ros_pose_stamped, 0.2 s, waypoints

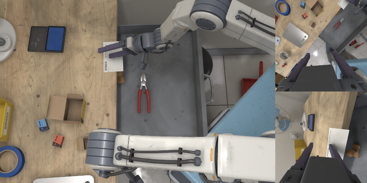R 835 129 195, 62 61 -49, -35 -35 -87, 56. L 493 359 504, 0 0 -100, 0 -100 0, 80. Camera 412 332 1292, 20 -15 -97, -72 -70 -4
right_pose: {position: {x: 0.8354, y: 0.1293, z: 0.1945}, orientation: {x: -0.798, y: 0.331, z: -0.194, w: 0.465}}
right_gripper: {position: 0.0559}
left_pose: {position: {x: 0.4927, y: 0.3587, z: 0.5045}, orientation: {x: 1.000, y: 0.000, z: 0.000, w: 0.000}}
left_gripper: {position: 0.0800}

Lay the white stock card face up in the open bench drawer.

right_pose: {position: {x: 0.8145, y: 0.1064, z: 0.2042}, orientation: {x: -0.773, y: 0.315, z: -0.205, w: 0.511}}
left_pose: {position: {x: 0.4925, y: 0.3587, z: 0.5049}, orientation: {x: 1.000, y: 0.000, z: 0.000, w: 0.000}}
